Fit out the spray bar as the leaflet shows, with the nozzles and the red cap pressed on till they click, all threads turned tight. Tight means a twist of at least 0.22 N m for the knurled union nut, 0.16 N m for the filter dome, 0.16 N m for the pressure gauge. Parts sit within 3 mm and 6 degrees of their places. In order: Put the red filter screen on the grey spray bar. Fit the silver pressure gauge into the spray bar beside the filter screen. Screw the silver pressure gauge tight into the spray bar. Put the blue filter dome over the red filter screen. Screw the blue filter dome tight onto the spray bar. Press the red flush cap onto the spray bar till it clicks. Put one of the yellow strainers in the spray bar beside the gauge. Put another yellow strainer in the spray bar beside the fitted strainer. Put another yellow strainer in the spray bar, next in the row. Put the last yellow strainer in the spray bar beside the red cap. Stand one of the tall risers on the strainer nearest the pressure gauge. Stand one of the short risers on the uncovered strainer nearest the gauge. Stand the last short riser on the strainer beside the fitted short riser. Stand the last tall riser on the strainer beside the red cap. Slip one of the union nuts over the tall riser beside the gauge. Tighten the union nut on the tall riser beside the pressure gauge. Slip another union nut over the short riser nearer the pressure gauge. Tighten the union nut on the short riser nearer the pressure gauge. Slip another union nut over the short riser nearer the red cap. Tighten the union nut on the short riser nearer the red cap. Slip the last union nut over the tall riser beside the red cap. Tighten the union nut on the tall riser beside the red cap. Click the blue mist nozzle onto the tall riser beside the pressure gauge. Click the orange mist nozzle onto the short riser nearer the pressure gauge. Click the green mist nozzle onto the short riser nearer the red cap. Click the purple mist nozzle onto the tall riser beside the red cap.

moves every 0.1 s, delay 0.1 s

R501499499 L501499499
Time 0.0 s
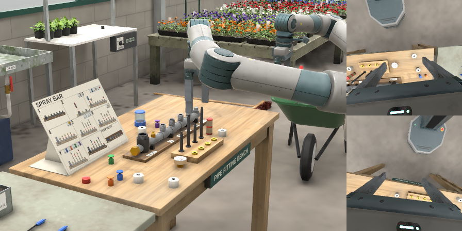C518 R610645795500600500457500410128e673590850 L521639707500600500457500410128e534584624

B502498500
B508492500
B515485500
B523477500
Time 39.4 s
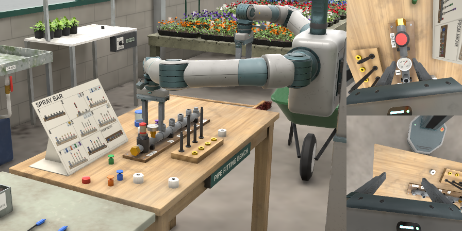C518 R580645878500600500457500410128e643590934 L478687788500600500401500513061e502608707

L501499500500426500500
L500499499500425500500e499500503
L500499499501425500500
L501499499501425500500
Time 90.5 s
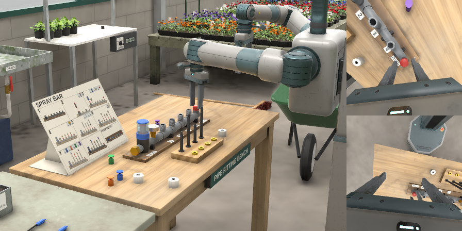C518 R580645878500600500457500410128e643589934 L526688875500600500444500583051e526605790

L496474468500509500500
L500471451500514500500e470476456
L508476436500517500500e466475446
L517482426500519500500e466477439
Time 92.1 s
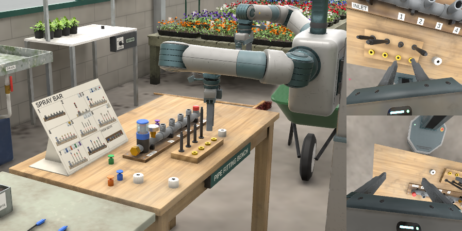C518 R580645878500600500457500410128e643590934 L535688785500600501520499598051e502596710

L464515429499518500500e515507417
L466515436499516500500
L473514449499513500500
L481512464499510501500
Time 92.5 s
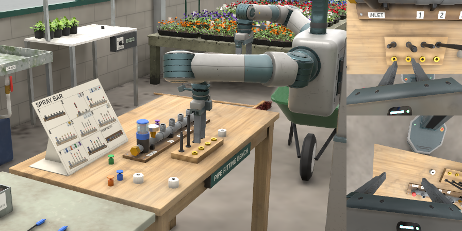C518 R580645878500600500457500410128e643590934 L524693764501600501537499593051e507599685

L489509479
L495505489
L499502496500501500500
L500500498500501500500
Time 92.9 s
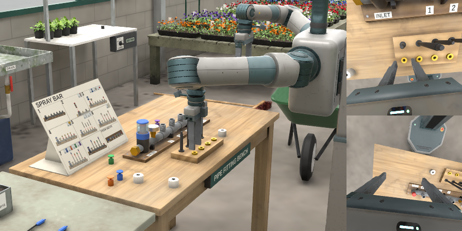C518 R580645878500600500457500410128e643590934 L521696759500600500542500591051e509600679

hold
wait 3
L501499500
L501499501
L501499502
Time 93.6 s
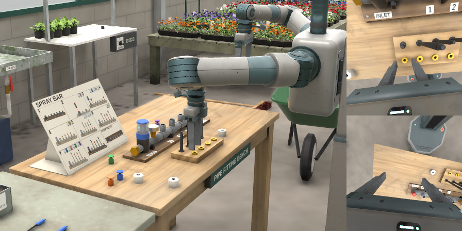C518 R580645878500600500457500410128e643590934 L521696759500600500543500590051e509600679

hold
hold
hold
hold
L501506499
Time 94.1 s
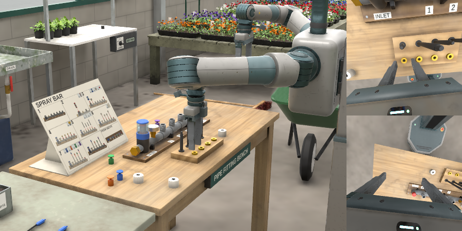C518 R580645878500600500457500410128e643590934 L521696759500600500543500590051e509600680

L501513499
L500519499
L500520500
hold
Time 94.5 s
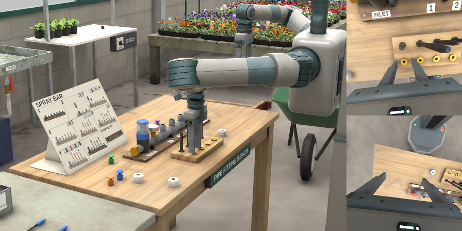C518 R580645878500600500457500410128e643590934 L521701759500600500543500590051e509603680

L501507500500500500460
L501502499500500500460
L501500499500500500468
L501500499
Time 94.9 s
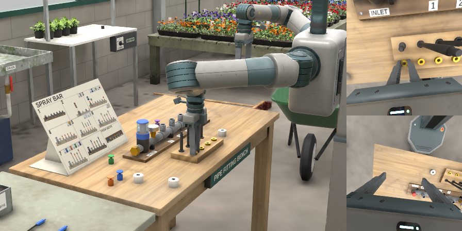C518 R580645878500600500457500410128e643590934 L521703759500600500543500590023e508604681

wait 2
L501493499
L501484499
L500466500e503480496
L499449501e504469495
L496432504e506460495
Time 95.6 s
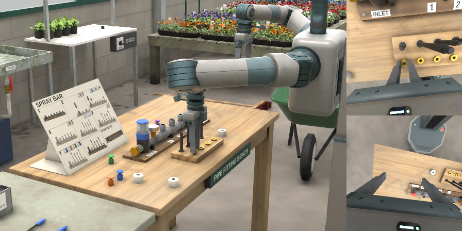C518 R580645878500600500457500410128e643590934 L521696759500600500543500590023e509599679

L493422508e507455498
L488421515
L482424524
L475441535
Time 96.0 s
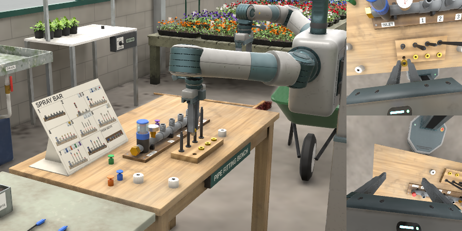C518 R580645878500600500457500410128e643590934 L518672762500600500543500590023e511585680

L469461545
L464488555e485491555
L460510561e483502564
L458527565
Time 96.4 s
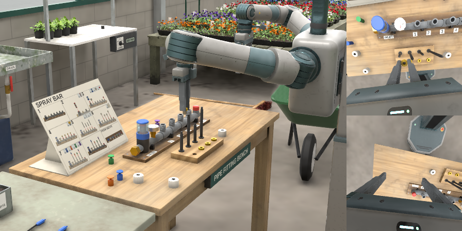C518 R580645878500600500457500410128e643590934 L507661777501600499543500590023e507581696

L458536564
L461539560
L466538552e492525556
L475532539e495522545
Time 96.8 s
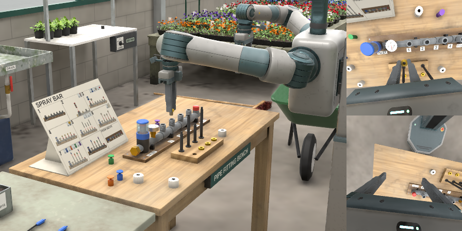C518 R580645878500600500457500410128e643590934 L494672797502600499543500590023e503588717

L484524525
L491515513
hold
hold
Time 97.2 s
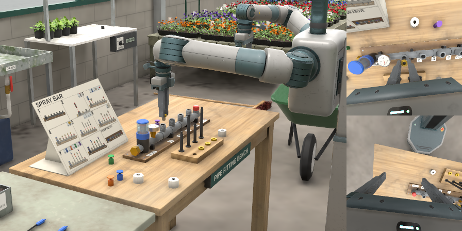C518 R580645878500600500457500410128e643590934 L488679806500600500543500590023e502592724

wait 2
L501499499
hold
L501499498
hold
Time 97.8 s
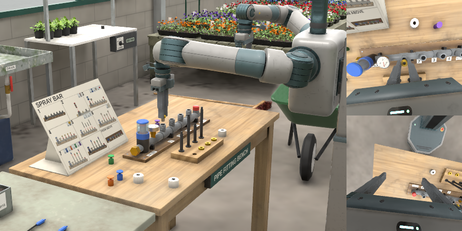C518 R580645878500600500457500410128e643590934 L488680806500600500543500590023e502592724

hold
L501499498
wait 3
L500502499
L500506499
L500509499
L500510499
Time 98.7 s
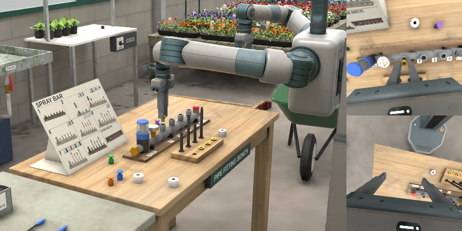C518 R580645878500600500457500410128e643590934 L488681806500600500543500590023e502593724

L500512499
L501513499
L501514499
L501511499
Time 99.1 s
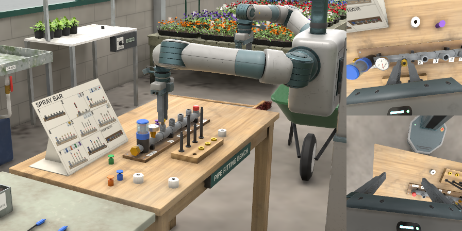C518 R580645878500600500457500410128e643590934 L488685806500600500543500590023e501596724

L501507499
hold
hold
hold
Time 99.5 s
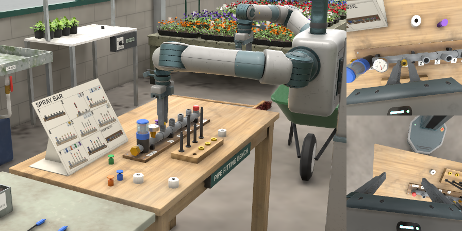C518 R580645878500600500457500410128e643590934 L488687806500600500543500590023e501597724

hold
L500501499500500500527
hold
L500500499
hold
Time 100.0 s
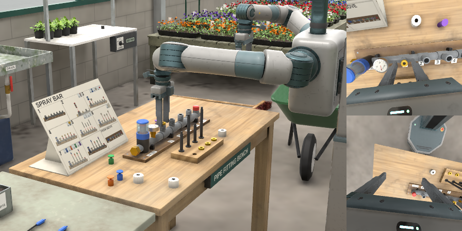C518 R580645878500600500457500410128e643590934 L488688806500600500543500590050e501597725

L501497498
L501492498
L503484498500499500500e501491500
L507469495500496500500e502482496
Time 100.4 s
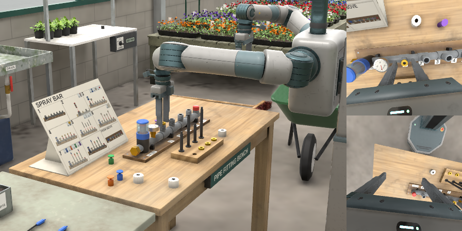C518 R580645878500600500457500410128e643590934 L488686805500600500543500590050e501596724

L514456490500494500500e504471487
L525445482500490500500
L535441473500488500500
L546447463500487500500
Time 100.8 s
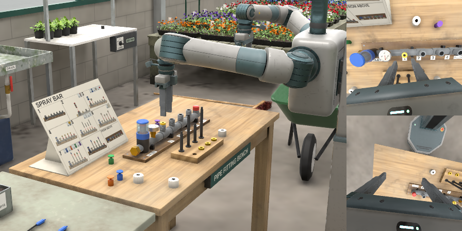C518 R580645878500600500457500410128e643590934 L494671801500600500534500594050e503586718

L554458454500487500500e510472455
L559476448500487499500e511479453
L560492446500487499500e510488453
L556515449499486499500e506501460
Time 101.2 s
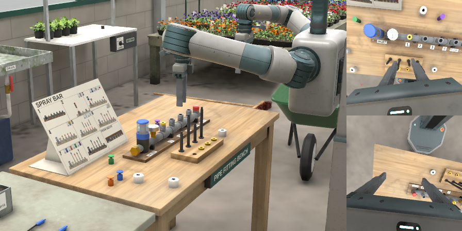C518 R580645878500600500457500410128e643590934 L512660787499600501520499598050e507577702

L549534455499485499500e502513472
L538555465499485498500e496528483
L528567474499485498500e492538493
L518570483500487499500e491542501
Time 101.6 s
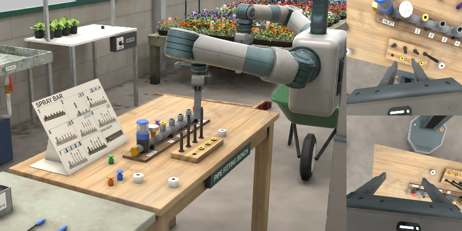C518 R580645878500600500457500410128e643590934 L525675774499600500504500600050e506584695

L512565490500489499500
L507551494500492500500
L504535497500495500500
L502519499
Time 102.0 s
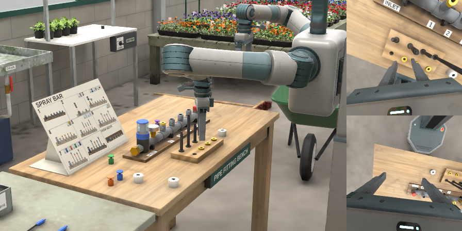C518 R580645878500600500457500410128e643590934 L528693772500600500493500600050e504595697

hold
hold
hold
L501500499
hold
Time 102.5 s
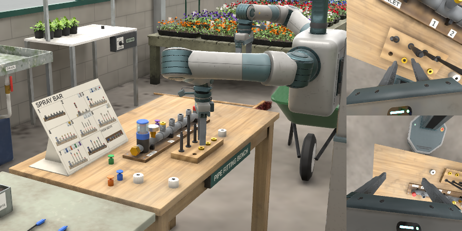C518 R580645878500600500457500410128e643590934 L528696772500600500492500600050e504597697

L501503499
L500510499
L500516499
L500520499
L500517500
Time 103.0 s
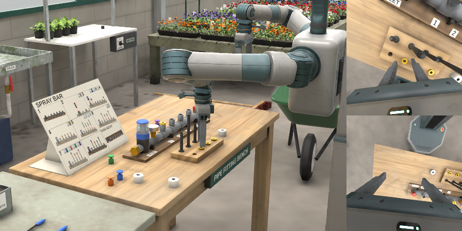C518 R580645878500600500457500410128e643590934 L528699772500600500492500600050e503600698

hold
L501504500501499500460
L501501499501499500460
L501500499500500500460
